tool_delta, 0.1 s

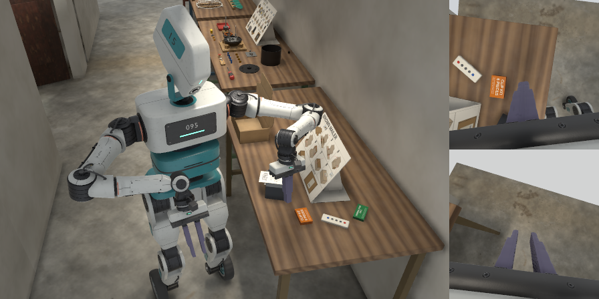R -100 1093 889, 22 91 -37, -93 7 -36, 26. L 233 1058 1109, 7 98 -16, -90 0 -43, 0. Base. Camera 2039, -1 60 80, 100 1 0

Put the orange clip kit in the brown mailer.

R500500500500500500500 L501499500500500500503 B546502560
